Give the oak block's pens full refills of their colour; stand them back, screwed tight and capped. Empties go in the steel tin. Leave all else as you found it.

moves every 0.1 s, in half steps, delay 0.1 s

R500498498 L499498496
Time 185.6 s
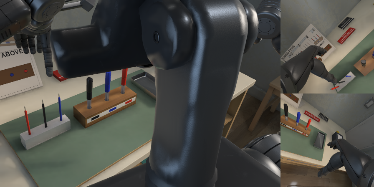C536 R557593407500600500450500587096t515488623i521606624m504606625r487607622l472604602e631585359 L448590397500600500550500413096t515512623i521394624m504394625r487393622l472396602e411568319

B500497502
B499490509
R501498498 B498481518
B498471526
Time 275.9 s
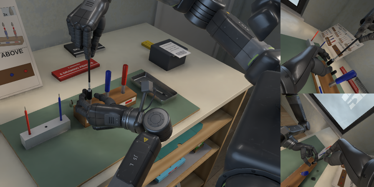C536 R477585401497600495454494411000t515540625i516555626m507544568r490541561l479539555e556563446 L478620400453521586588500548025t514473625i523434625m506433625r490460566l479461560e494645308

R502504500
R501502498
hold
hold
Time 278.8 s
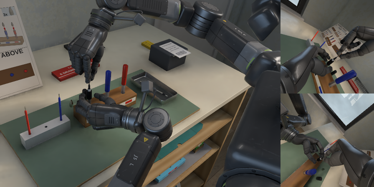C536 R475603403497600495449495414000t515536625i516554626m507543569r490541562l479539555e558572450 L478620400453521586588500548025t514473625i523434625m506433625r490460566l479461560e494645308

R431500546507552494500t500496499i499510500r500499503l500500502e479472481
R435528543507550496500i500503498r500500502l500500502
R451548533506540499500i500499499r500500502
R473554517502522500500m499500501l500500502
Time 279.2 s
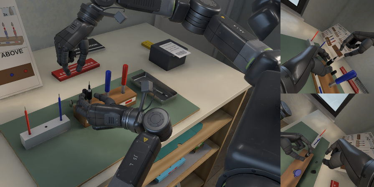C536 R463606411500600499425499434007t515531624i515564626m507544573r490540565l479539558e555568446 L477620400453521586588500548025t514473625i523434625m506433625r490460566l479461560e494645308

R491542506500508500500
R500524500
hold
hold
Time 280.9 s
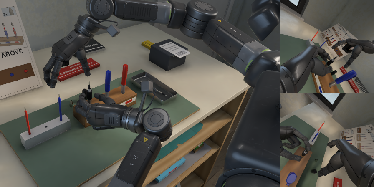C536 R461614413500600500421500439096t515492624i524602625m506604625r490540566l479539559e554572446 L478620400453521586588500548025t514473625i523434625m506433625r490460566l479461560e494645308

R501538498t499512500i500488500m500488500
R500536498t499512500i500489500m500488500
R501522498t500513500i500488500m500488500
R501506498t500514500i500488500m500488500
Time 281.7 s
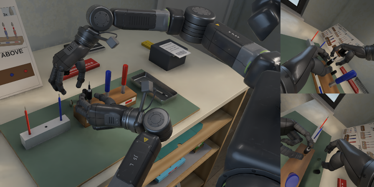C536 R461621413500600500421500439034t515522625i524570626m506573625r490540566l479539559e554576447 L478620400453521586588500548025t514473625i523434625m506433625r490460566l479461560e494645308

Rt500503500i500494500m500494500
Rt500504500i500497500m500496500
Rt500502499m500498499
Rt501506499i500497499m500497499r500501498l500501498
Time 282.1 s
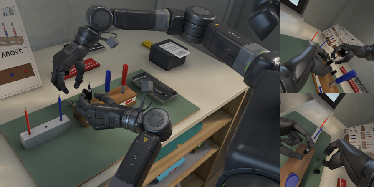C536 R461622413500600500421500439020t515528625i524563626m506564626r490540566l479539559e554576447 L478620400453521586588500548025t514473625i523434625m506433625r490460566l479461560e494645308

Rt500501500i500499500m500499500r499500500l500501500
Rt500504499i500498499m500498499r500500499l501500500
Rt500499500i500501500m500501500r500500501l500500501
Rr500500501
Rl500500501
R501504498t500499501 Lt501494500i500505500m500505500
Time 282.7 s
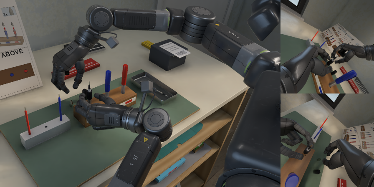C536 R461621413500600500421500439016t515531624i524562625m506563625r490540566l478539559e554576447 L478620400453521586588500548025t514473625i523434625m506433625r490460566l479461560e494645308

R502516500e500500500 L500496502
R502532500502500500500e496510499 Li500505500
R500544500e496520499 L500496502t500495500i500505500m500505500
R502548500e498526500 Lt500495500i500505500m500505500
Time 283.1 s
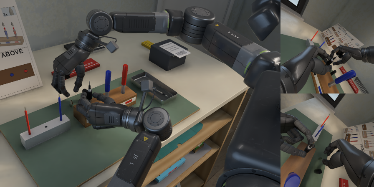C536 R461626413500600500421501439017t515530625i524562625m506563625r490540566l479539560e554577447 L478620401453521586588500548014t515468625i523439625m506438625r490460566l479461560e494644309

R502544500 Li500505500
R502538500 Lt500496498i500502499m500501499
R501528498 Lt501489496i499505498m500504498r500500498l500499498
R501518498 Lt502482493i498508496m500507496r500500497l500500497
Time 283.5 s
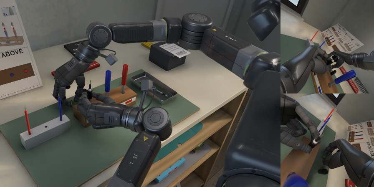C536 R461635414500600500421500439017t515530625i524562625m506563625r490540566l479539560e554581447 L477620401453521586588500548011t515466625i524441626m506440626r490460566l479461559e494644309

Lt502481493i498509496m500508496
Li498510497m500509496r500500497l501500497
Lr500500497
Ll501499498
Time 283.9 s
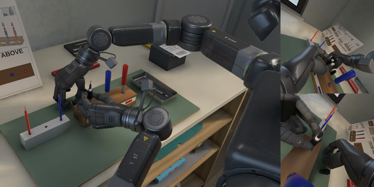C536 R461637413500600500421500439017t515530625i524562625m506563625r490540566l479539560e554583447 L478620401453521586588500548009t516465624i523441625m507440625r491460562l479461556e494644309

Lr500500497l500500498
hold
Lr499500497l500500498
hold
hold
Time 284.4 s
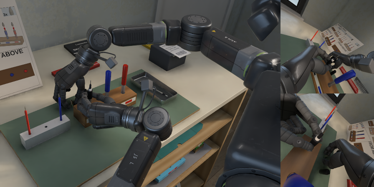C536 R461637413500600500421500439017t515530625i524562625m506563625r490540566l479539560e554583447 L477620401453521586588500548009t515465624i523441626m507440625r490460558l479460553e494644309

Rt500506500i500496501m500496501 Lr500499499l500499499
hold
Rt500506500i500495500m500495500
Rt500506500i500493500m500494500 Lr500499499l500499499
Rt500505500i500493500m500494500
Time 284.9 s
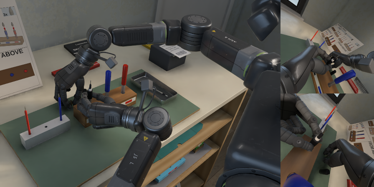C536 R461637413500600500421500439008t515536625i524559626m506559626r490540566l479539560e554583447 L477620401453521586588500548009t515465624i523441626m507440625r490459557l478459552e494644309

Rt500502499i500497499m500499499
Rt500507497i499497498m500499498r500500499l500500499 Lr500498499
Rt501512495i499496497m499497497r500500497l500500497
Rt502514495i498494497m499495497l501500497
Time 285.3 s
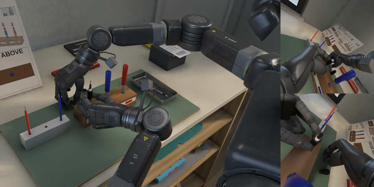C536 R461637413500600500421500439005t515536625i524556626m507557625r490540566l479539560e554583447 L477620401453521586588500548009t515465624i523441626m507440625r490458556l478459551e494644309

Rt502511496r500500497
R501490498500498502500t502510497i498492497m500496499r500500497l501501498
R501474498l501500498
R501452498500492500500r500500497l500500498
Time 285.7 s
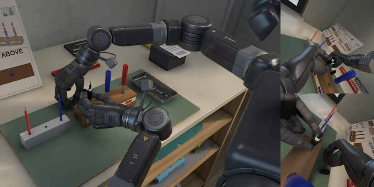C536 R461636413500600501421500439001t514539624i524557626m506555624r490540562l479540556e554582448 L477620401453521586588500548009t515465624i523441626m507440625r490457556l478459551e494644309

R501430498500480500500r500500497l500500498
R500412498500470500500e480468485
R500398498500462500500r500501497l500501498e469460477
R501388496502458500500e461456469
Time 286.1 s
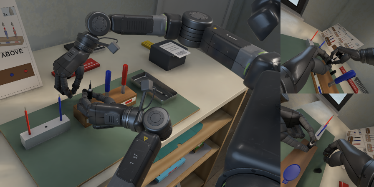C536 R461622414499600500431500428001t514539624i525556626m506555625r490540559l479540554e551576445 L477620401453521586588500548009t515465624i523441626m507440625r490457556l478459551e494644309

R503386495501454498500e456456457
R510398489500446498500t503510497r500501499l500501499e450458451
R526430479500428498500e449472447
R540466471501416498500e454488450
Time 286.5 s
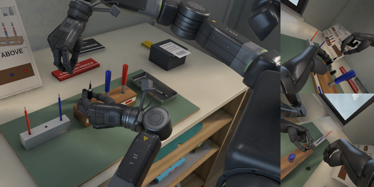C536 R462602413500600500456500410001t515539624i525556626m506555625r490541557l478541552e545569439 L477620401453521586588500548009t515465624i523441626m507440625r490457556l478459551e494644309

R549486467501408498500i497491497r499501499l500501499e461496452
R553498466500410498500e466500461
R553502466500410498500e470502464
R544510470501424498500e476506471
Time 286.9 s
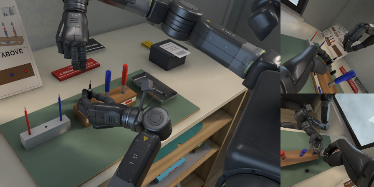C536 R471598407499600500516500401002t515539624i524557626m506555625r490542556l478542551e537568430 L477620401453521586588500548009t515465624i523441626m507440625r490457556l478459551e494644309

R530524478501448498500e485510483
R517540487501472498500e495512497
R509546496500488500500e500512506
R504542499e504514507
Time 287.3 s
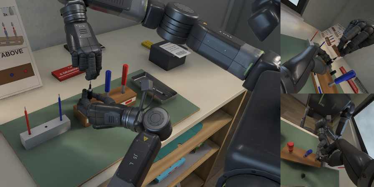C536 R477602403500600501553501415002t515539624i524557626m506555625r490542556l478542551e534569428 L477620401453521586588500548009t515465624i523441626m507440625r490457556l478459551e494644309

R502530500500500500500
R502518500
hold
Lt503483494m499509496
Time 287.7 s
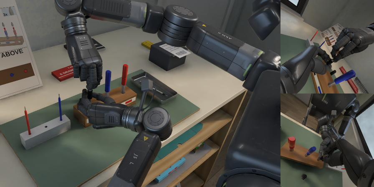C536 R477609403500600500554501416002t515539624i524557626m506555625r490542556l478542551e535571429 L478620401453521586588500548009t515465624i523441626m507440625r490457556l478459551e494644309

hold
hold
Rt501511497m500498499r500501500
hold
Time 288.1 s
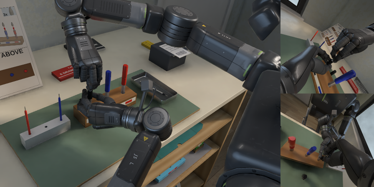C536 R477610403500600500554501416002t515539624i524556626m506555625r489542556l478542551e535572429 L477620401453521586588500548009t516465624i523442626m507441625r490457556l478459551e494644309

hold
R504498499
hold
hold
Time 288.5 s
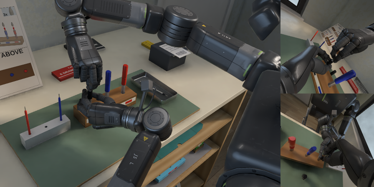C536 R477610403500600501554501416002t514539625i524556626m506555625r490543556l478542551e535572429 L477620401453521586588500548009t516465624i523442626m507441625r490457556l478459551e494644309

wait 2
R500500498500502500500
R500500498500504500500
R499500496500504500500
R501500496500504500500
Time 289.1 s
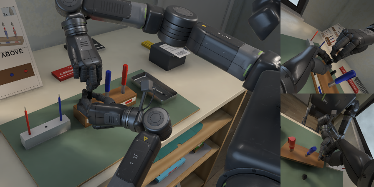C536 R477610403500600500553500415002t514539625i524556626m506555625r490543556l478542551e535572429 L477620401453521586588500548009t516465624i523442626m507441625r490457556l478459551e494644309

R503500495
R505498497500504500500
R506498499
R506500500500504500500
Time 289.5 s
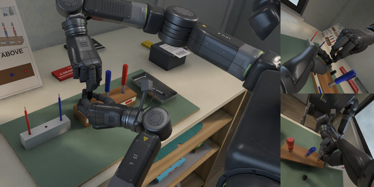C536 R477610403500600500551500414002t514539625i524556626m506555625r490543556l478542551e536572430 L477620401453521586588500548009t516465624i523442626m507441625r490457556l478459551e494644309

R504500501
R503500503500504500500
hold
R501500504500504500500
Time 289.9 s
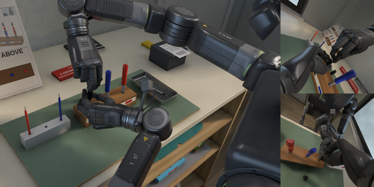C536 R478610403500600500549500413002t514539625i523556626m506556625r490543556l478542551e537572431 L477620401453521586588500548009t516465624i523442626m507441625r490457556l478459551e494644309

R499500502t504511496
R498500500502504500500
hold
R499498496500504502500
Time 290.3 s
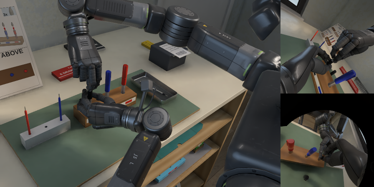C536 R477610403500600500547500412002t514539624i523556626m506556625r490543556l478542551e537572431 L477620401453521586588500548009t516465624i523442626m507441625r490457556l478459551e494644309

R500498494500504502500
R503500495500504500500t502509497i499493497
R505500497500504500500t502507497m501499499
Rt502508497
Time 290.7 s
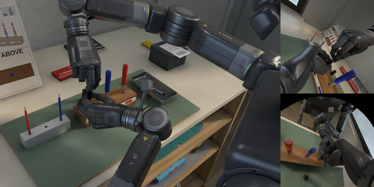C536 R477610403500600501544501410002t515539624i524556626m506556625r490543556l478542551e537572432 L477620401453521586588500548009t516465624i523442626m507441625r490457556l478459551e494644309

R504498499500504500500i498494498m500499500
hold
R502500500500504500500
Rl501499500
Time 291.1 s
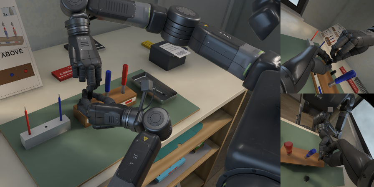C536 R477610403500600501542500409003t515538624i524556625m506556625r490543556l478542551e538572433 L477620401453521586588500548009t516465624i523442626m507441625r490457556l478459551e494644309

hold
Rt502510497i499493498m500497499 Lt501483494i499509496
Rt502511497
Rt502512496i498492497
hold
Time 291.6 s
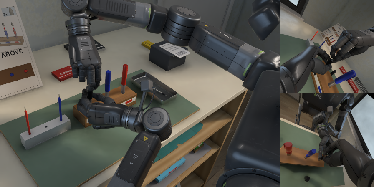C536 R477610403500600500541500409002t515539624i524555626m506556625r490543556l478541551e538573433 L477620401453521586588500548009t515465624i524442625m507441625r490457556l478459551e494644309

R501498498t502511496m500496498
R503498495500502500500
R503500495500504500500
R506500499500504500500t502508498i499494498m500498500
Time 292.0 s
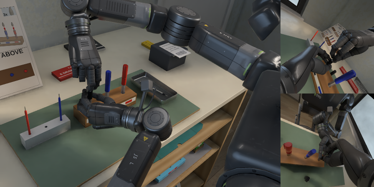C536 R477610403500600500541500409002t515538624i524555625m506556625r490543556l478541551e538573433 L477620401453521586588500548009t515465624i524442625m507441625r490457556l478459551e494644309

R504498501500504500500
R502498501t502509497m500498499
R500500502500504500500t502510496i498494497m500497498
R500500502t502511496i498493497m500496498 Lt503483494m499508497
